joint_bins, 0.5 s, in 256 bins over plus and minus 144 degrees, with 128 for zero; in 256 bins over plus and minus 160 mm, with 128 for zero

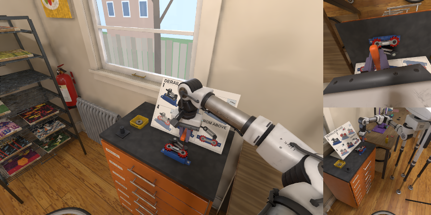R joints 74 98 -80 105 -80 98 -114, 692 -169 149, 0 0 -100, 55 83 0, 15. Torso joints 687. Base. Head -8 33. Camera 258 -12 594, 83 -12 -55, -14 -99 0

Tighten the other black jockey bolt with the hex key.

128 126 128 128 126 129 100 0 128 128 128 128 128 128
